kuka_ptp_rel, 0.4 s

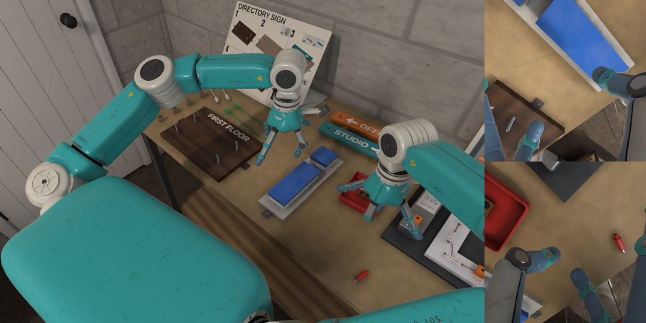R joints 124 77 -106 111 -63 81 60, 430 -286 114, 0 0 -100, -99 17 0, 18, tips 0 -15 123, 93 0 111, 0 16 124, -90 0 114. L joints 115 22 -75 65 -70 97 -31, 476 -28 147, 0 0 -100, -17 -98 0, 70, tips 0 42 123, 96 0 108, 0 -41 123, -95 0 110. Torso joints 317. Base. Camera -33 -296 704, 53 43 -73, 58 -81 -5

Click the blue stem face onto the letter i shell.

L: PTP_REL {A1 -1.09, A2 3.45, A3 0.05, A4 3.19, A5 -0.19, A6 0.02, A7 -0.45}
L: GRIP(70.3)
